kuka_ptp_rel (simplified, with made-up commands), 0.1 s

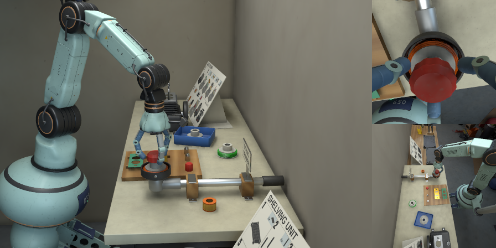R joints 33 2 112 7 58 90, 327 -209 139, -1 0 -100, -60 -80 0, 63, tips 0 -39 147, 34 20 146, -34 20 146. Torso joints 143. Base. Camera 452 -1462 673, -2 95 -32, 100 2 -1

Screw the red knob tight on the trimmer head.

PTP_REL {A1 0.11, A2 0.13, A3 -0.14, A4 0.18, A5 0.17, A6 -12.00}
GRIP(63.3)
